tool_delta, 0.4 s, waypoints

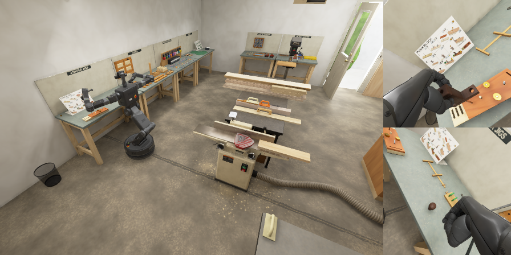R -1075 1222 2895, 0 100 0, -100 0 -3, 0, tips 21 44 80, 17 48 125, 6 44 75, -10 40 67, -22 38 60. L -1515 1177 2241, 1 100 0, 83 -1 -56, 22, tips 14 -29 124, 23 -66 125, 5 -66 125, -10 -43 56, -22 -41 51. Base. Camera 2289, -1 59 80, 100 1 0

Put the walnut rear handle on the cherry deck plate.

Rt500500500i500500500m500500500r500500500l500500500 L500499510499501500485t503473490i498514495m500512495r500501500l500500500
